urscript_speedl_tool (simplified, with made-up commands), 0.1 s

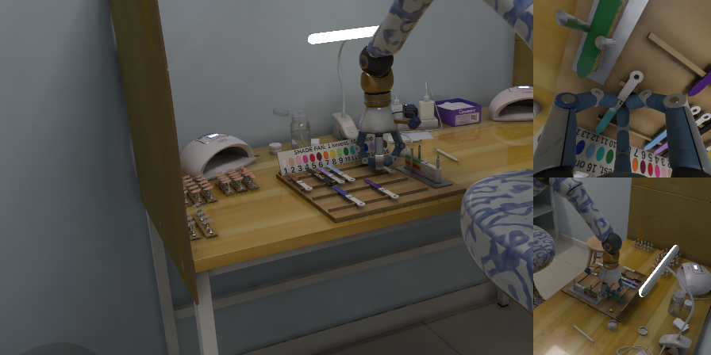R 231 456 1320, 2 100 0, -93 2 -36, 12, tips 0 -16 133, 11 8 132, -10 8 132. Base. Camera 477, -2 33 94, 100 8 0

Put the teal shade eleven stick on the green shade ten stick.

speedl(in_tool([0.000, 0.000, -0.041, 0.00, 0.00, 0.00]), a=5)
rq_move(240)
set_thumb([0.000, 0.000, 0.000])
set_index([0.000, 0.000, 0.000])
set_middle([0.000, 0.000, 0.000])
set_base([0.000, 0.000, 0.00])
